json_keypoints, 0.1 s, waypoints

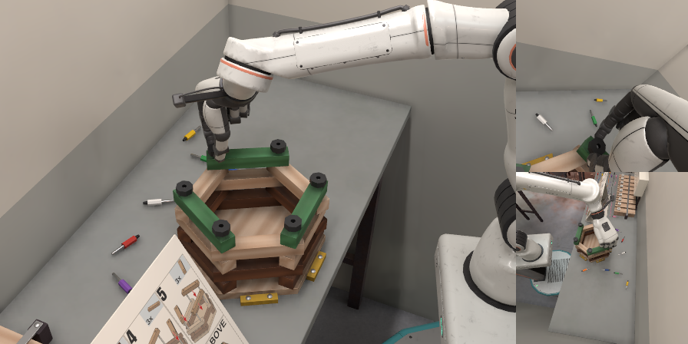R 651 -91 179, 1 1 -100, 46 -89 0, 11, tips 22 44 176, 25 89 178, 9 64 88, -15 61 79, -31 60 72. Base. Camera 424 879 969, 11 -75 -65, -99 -15 0
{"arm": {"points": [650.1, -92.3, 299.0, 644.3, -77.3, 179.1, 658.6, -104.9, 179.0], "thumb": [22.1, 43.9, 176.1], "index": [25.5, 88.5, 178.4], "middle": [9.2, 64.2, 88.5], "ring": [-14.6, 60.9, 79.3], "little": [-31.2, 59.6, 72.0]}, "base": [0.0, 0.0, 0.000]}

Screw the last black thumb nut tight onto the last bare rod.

{"arm": {"points": [653.2, -90.0, 300.9, 651.8, -80.1, 180.9, 655.0, -99.8, 180.9], "thumb": [27.2, 73.3, 165.8], "index": [27.0, 57.9, 167.1], "middle": [9.3, 63.3, 89.2], "ring": [-14.1, 60.7, 79.6], "little": [-30.5, 59.6, 72.0]}, "base": [0.2, -0.1, 0.000]}
